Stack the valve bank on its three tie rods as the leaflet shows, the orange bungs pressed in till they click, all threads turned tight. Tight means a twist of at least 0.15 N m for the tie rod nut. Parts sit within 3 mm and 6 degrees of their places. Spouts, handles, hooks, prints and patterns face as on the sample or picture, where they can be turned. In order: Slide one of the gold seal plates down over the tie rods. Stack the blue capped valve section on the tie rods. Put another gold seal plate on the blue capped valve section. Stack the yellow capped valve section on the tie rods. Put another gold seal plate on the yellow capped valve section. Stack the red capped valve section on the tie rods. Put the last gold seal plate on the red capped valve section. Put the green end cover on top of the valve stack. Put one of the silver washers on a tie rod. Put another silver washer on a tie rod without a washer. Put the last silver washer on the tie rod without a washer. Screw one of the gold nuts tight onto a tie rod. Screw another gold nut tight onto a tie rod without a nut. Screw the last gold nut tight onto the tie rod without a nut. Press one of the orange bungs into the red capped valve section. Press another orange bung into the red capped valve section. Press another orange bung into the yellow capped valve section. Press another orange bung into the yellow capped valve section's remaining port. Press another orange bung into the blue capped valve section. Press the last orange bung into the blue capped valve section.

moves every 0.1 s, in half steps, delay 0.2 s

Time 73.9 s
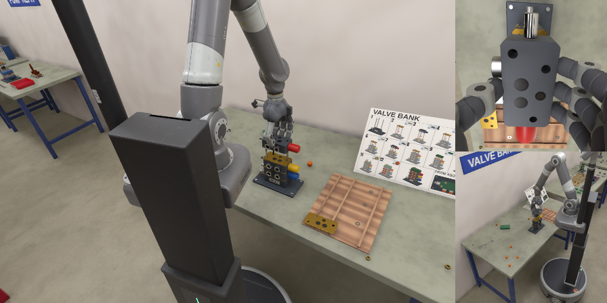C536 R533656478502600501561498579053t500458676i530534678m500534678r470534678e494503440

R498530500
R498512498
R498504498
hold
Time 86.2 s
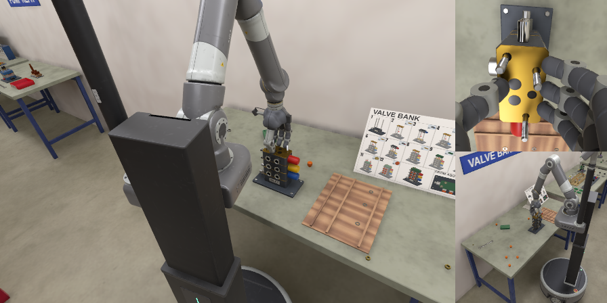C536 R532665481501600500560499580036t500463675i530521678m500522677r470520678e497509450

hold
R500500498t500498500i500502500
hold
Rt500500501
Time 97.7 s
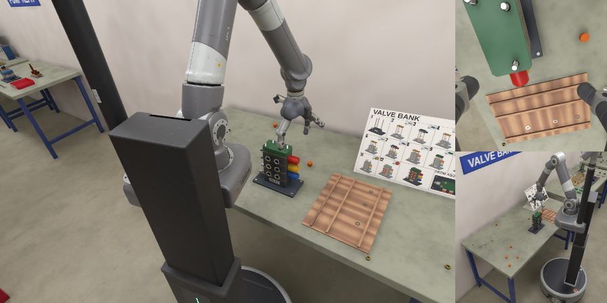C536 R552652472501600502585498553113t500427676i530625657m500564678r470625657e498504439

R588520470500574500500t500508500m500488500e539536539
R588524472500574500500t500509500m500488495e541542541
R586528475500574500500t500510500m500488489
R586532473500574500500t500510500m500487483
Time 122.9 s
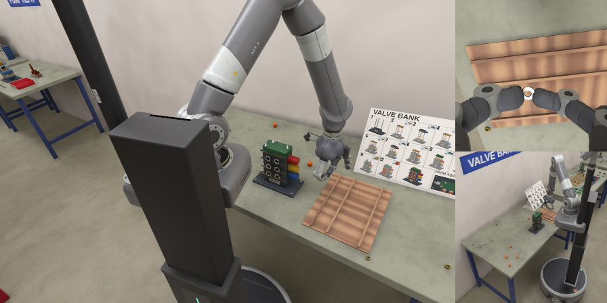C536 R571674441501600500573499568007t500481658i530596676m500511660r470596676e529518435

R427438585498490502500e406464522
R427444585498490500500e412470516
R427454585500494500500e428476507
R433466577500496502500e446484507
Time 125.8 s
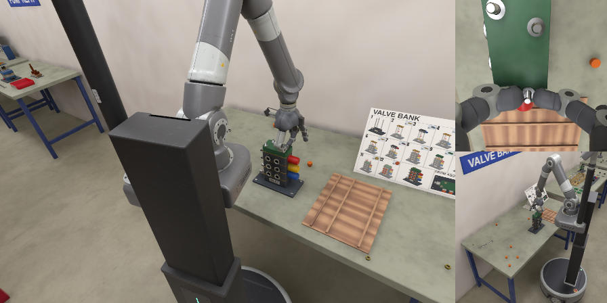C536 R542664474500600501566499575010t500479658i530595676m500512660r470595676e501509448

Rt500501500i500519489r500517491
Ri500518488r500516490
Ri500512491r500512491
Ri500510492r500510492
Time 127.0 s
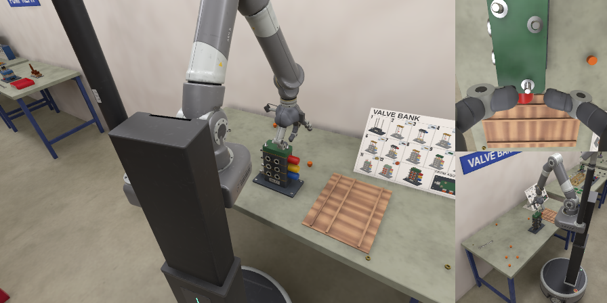C536 R543658473500600501566499575027t500474658i530624657m500524660r470624657e499506445

R577504425
R586520412
R584526413
R580528413498498500500
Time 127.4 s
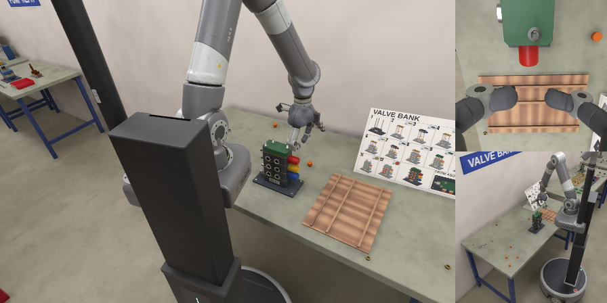C536 R555656460500600501566499575028t500474658i530624657m500525660r470624657e502505439

R583532415498494498500
R583534417500484498500
R581536417500472500500
R579536417500460500500
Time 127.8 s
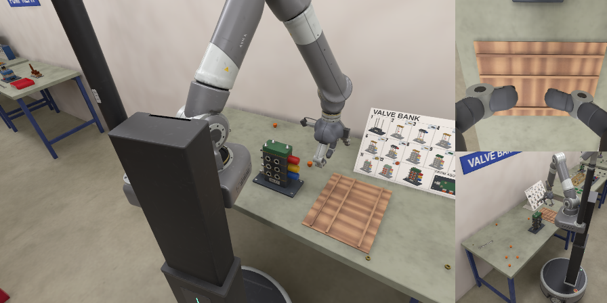C536 R574662441500600500563500578028t500474658i530624657m500525660r470624657e518510434

R579538417500452498500
R579538417500448498500
R581540417500448498500e563548441
R581540417500448498500e559552439
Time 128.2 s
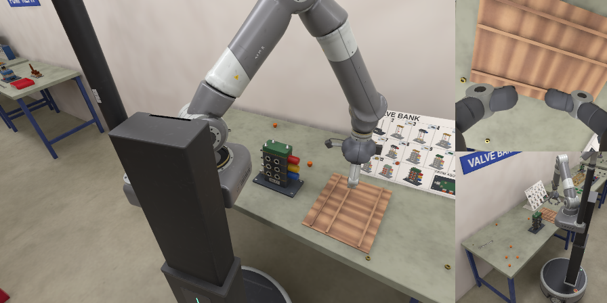C536 R591671423499600500535500594028t500474658i530624657m500525660r470624657e535519424

R579542417500448498500e557556433
R579544417502448498500e553560429
R579544419502448498500
R579544419500448498500
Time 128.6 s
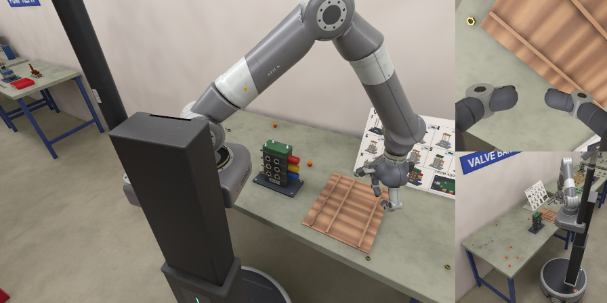C536 R609680404499600500495500600028t500474658i530624657m500525660r470624657e549531410

R579546421500448498500
R575546423500450498500
R569546427500454496500
R563544435500460496500
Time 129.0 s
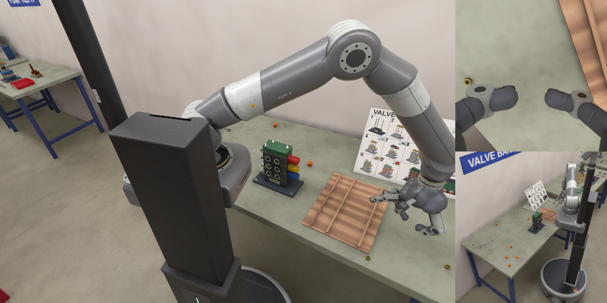C536 R627690386499600501456499590028t500474658i530624657m500525660r470624657e559547394

R559542441500464498500
R553540449500474498500
R543538455500484498500
R530532471
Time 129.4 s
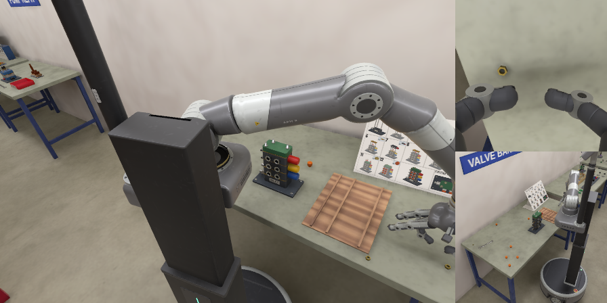C536 R641700371499600501431499572028t500474658i530624657m500525660r470624657e564567383

R516524484498498498500
R508512496
hold
R500498500500500498500
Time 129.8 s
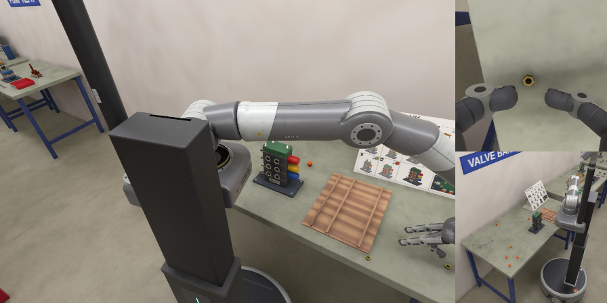C536 R646707365499600500427499569028t500474658i530624657m500525660r470624657e566582380

hold
hold
R500524502500476500500t500506500m500496500
R498544502500454500500m500495500
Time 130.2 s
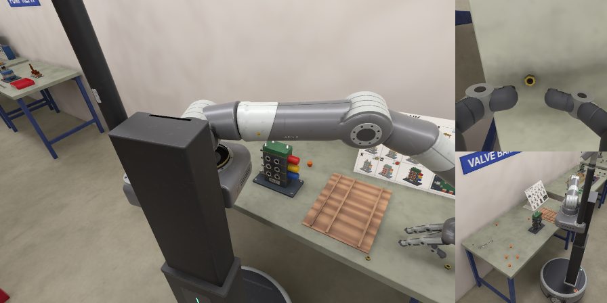C536 R646707365500600500427500569028t500474658i530624657m500525660r470624657e566582380

R496544500500458500500t500506500m500495500e491540468
R500526500500472498500m500495500e487532452
R502510496500486498500t500503500m500495500e491518468
Rm500495500
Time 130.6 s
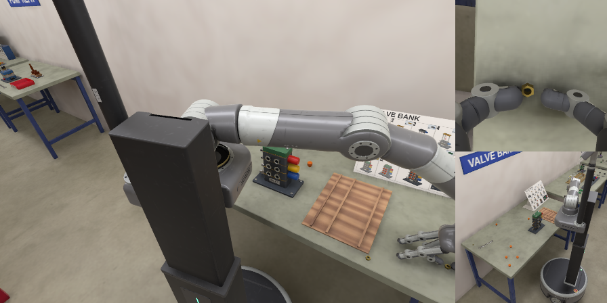C536 R646714366499600500412499547017t500479658i530624657m500520660r470624657e565589377

Rt500503500m500495500
Rt500504500m500495500
Rt500504500m500495500
Rt500500498m500498498r500500501
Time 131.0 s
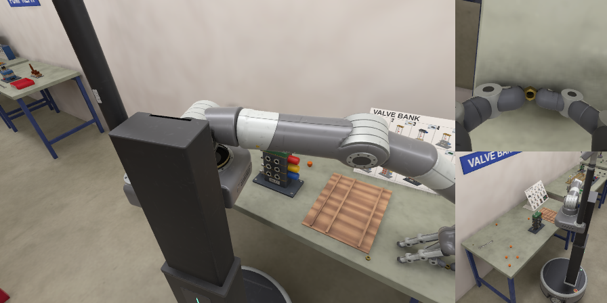C536 R646715365500600500410500543009t500482658i530624657m500514660r470624657e564591373

Rt500501497i500495504m500495496r500495504
Ri500493506r500493506
Rt500503499i500492506m500495498r500492506
Ri500493506m500496499r500493505
Ri500492506r500492505
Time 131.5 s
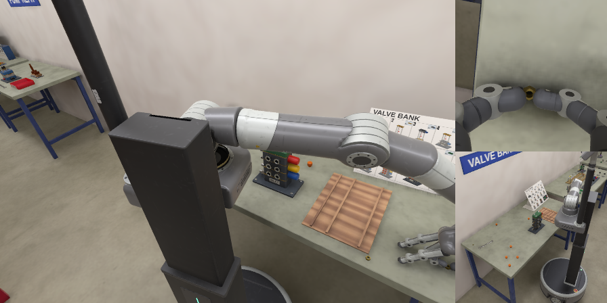C536 R646715365500600500410500543007t500482657i530621660m500512659r470621660e564591373

R500494500i500492506
R500484500
R500468500t500504498i500494504m500495497r500497503
R496452504i500494503m500494497r500496503
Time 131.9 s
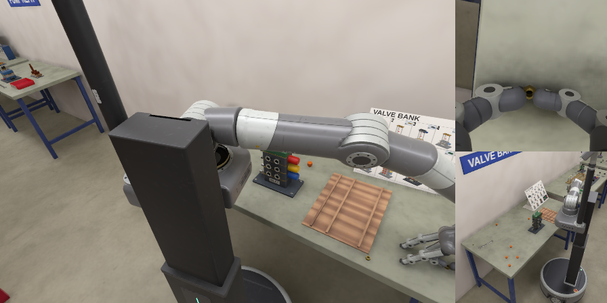C536 R646714365500600501410499543006t500483658i530614666m500512660r470613665e564591373

R482438516t500505498i500494504m500493497r500494504
R468434529i500492504r500492505
R457436539500498500500i500492504r500492505
R449442547t500505497m500492496r500492504
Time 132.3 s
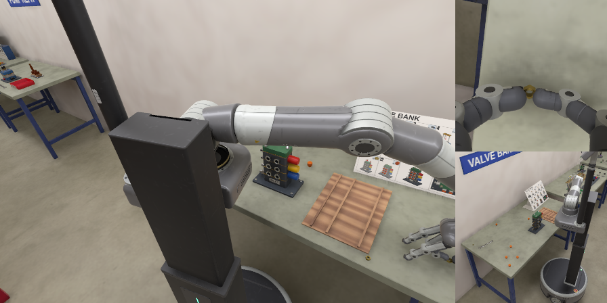C536 R645705367500600500410500543006t500483658i530606671m500512660r470608669e563579372

R441444553500498502500i500495503r500493504
R435448559500496502500
R427450567500494502500i500497501r500496502
R421450573502494502500
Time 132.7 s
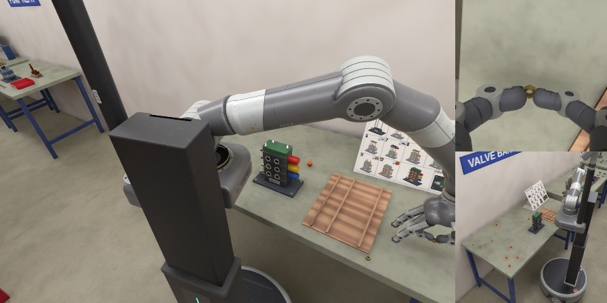C536 R634691377501600500409501542006t500483658i530598675m500512660r470599674e558558373

R417452575502494502500
R415456577500496502500
R415458579500496502500
R413460580500494502500
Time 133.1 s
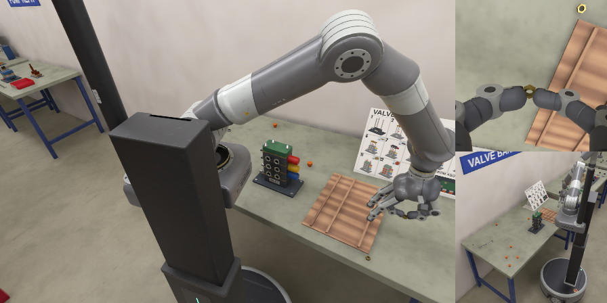C536 R617680393501600500407501538006t500483658i530595676m500512660r470595676e550539379

R413462580500494504500
R413464582500494504500
R413466582500494502500
R413468582
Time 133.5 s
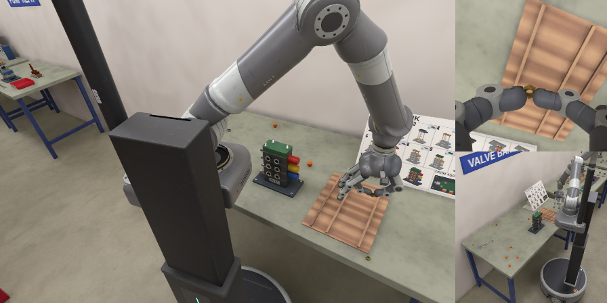C536 R597671410501600500406501535006t500483658i530595676m500512660r470595676e541524389

R411470582502496502500
R411470582502494502500
R413472580500494502500
R411474582500494502500
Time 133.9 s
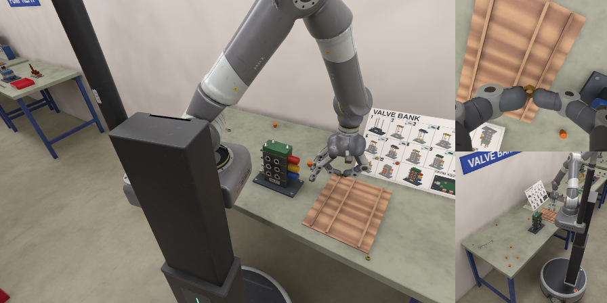C536 R578664428501600500405501531006t500483658i530595676m500512660r470595676e530513399

R411474582500494502500
R411476584500494502500
R409478584502496502500
R409480584502496502500e467486531
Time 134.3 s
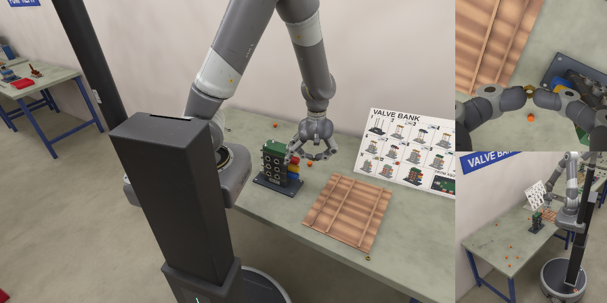C536 R558658446501600500404501527006t500483658i530595676m500512660r470595676e519506409

R411482582500494502500e471490531
R411486582e475494536
R411492584502496500500e481498540
R419500575e489504542
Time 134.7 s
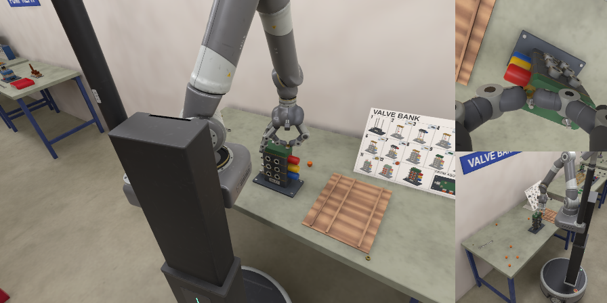C536 R538653465501600500403501523006t500483658i530595676m500512660r470595676e511502417

R447506549
R476510522
hold
R500502500
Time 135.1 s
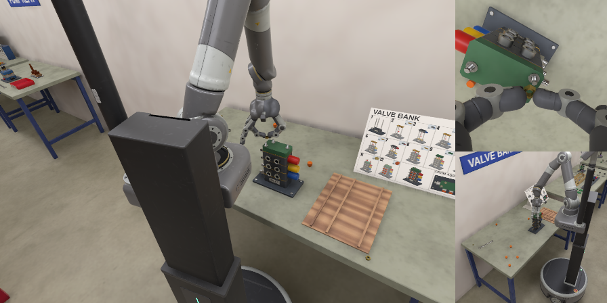C536 R521653480501600500402501522006t500483658i530595676m500512660r470595676e507502426

R500500500500500502500
hold
hold
hold
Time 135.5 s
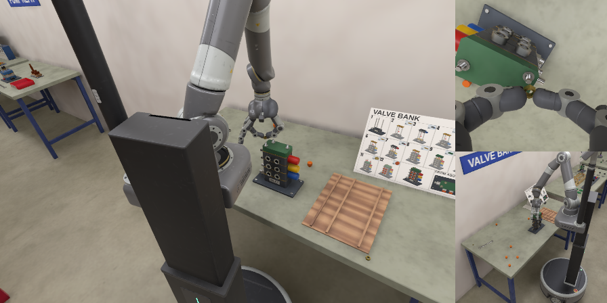C536 R520654481500600500402500522006t500483658i530595676m500512660r470595676e508503427

hold
R502506502
R504516502
R502522500
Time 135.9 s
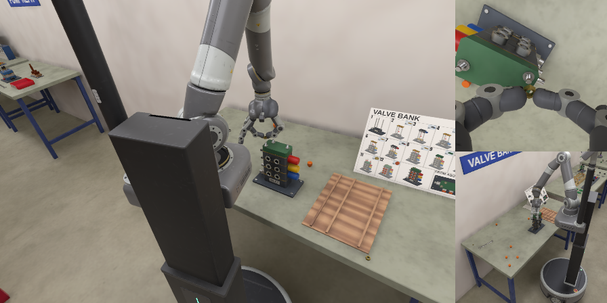C536 R520654481500600500402500522006t500483658i530595676m500512660r470595676e508503427

R500524500
R498520500
R500516500
R500512500
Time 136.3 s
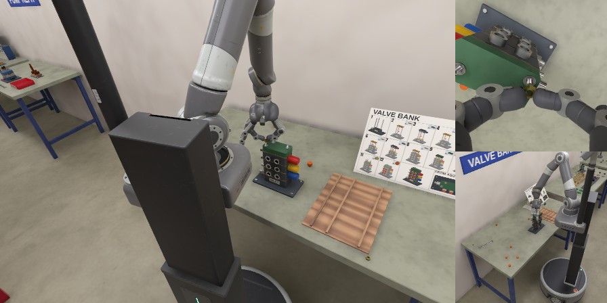C536 R520658481500600500402500522006t500483658i530595676m500512660r470595676e511505430

R500510500500506500500
R502504500500544500500
R502500502500586500500
R502500502500604498500
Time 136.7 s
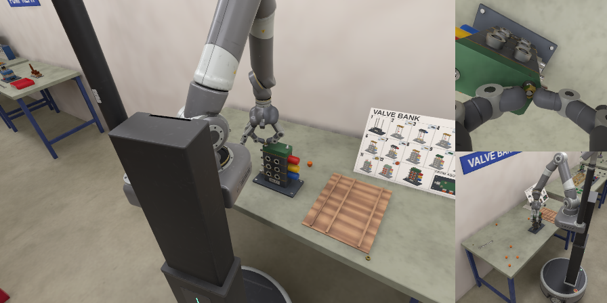C536 R521661481500600500403500524006t500483658i530595676m500512660r470595676e513507432

R502500502500606498500
R502500502500606500500
R502500500502606500500
R502500500502606500500
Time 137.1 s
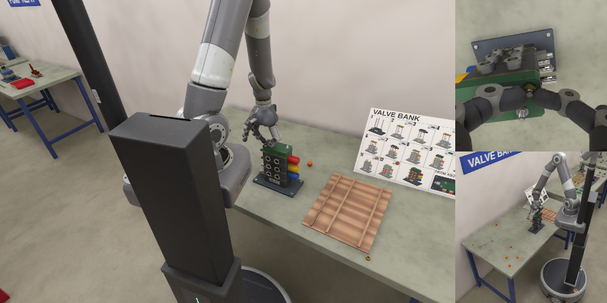C536 R521662481500600500444500583006t500483658i530595676m500512660r470595676e507506436

R500500500500596500500
R500500500500560500500
hold
hold
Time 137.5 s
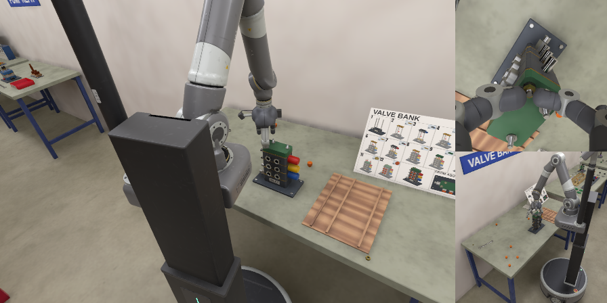C536 R521662481500600500520500598006t500483658i530595676m500512660r470595676e502505440

hold
R500498502t500503499m500496498
R500498504500500500500t500500501m500499500
R504494514500502500500t500498500m500502500
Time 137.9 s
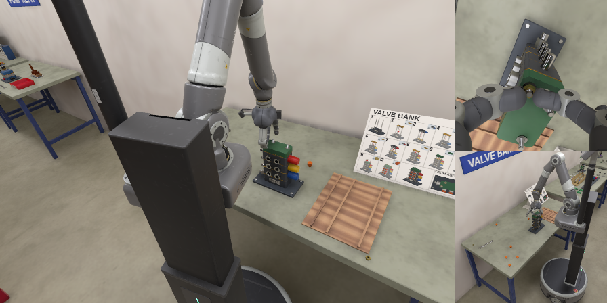C536 R521662481500600501528499596006t500483658i530595676m500512660r470595676e501505440

R508488522500504500500t500497499m500504500
R510488528500506500500t500498498m500505500
R513490532500506500500t500497497i500508496m500509500r500509496
R513494534500506500500t500491498i500519490m500516500r500517491
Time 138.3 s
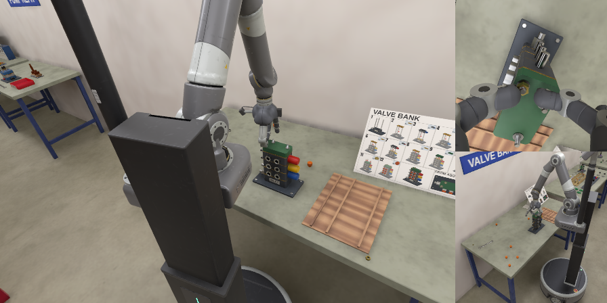C536 R522660484500600500531500595016t500475661i530595676m500514660r470595676e501505440

R515496538502506500500t500487501i500520488m500522507r500517490
R515498536502504500500t500482511i500516489m500522516r500515490
R511502534500504498500t500473513i500512491m500526516r500514490
R499506536t500470510i500509493m500527510r500511491
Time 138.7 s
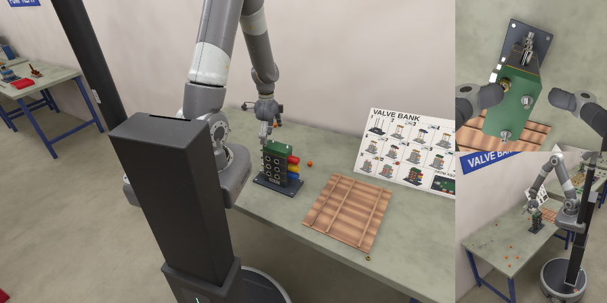C536 R524659489500600500535500594055t500455664i530613666m500533665r470611668e502506442

R487514538t500472505m500523503r500507494
R493512540504500500500i500503498
R507502538t500496500
R524498524t500506501r500501499
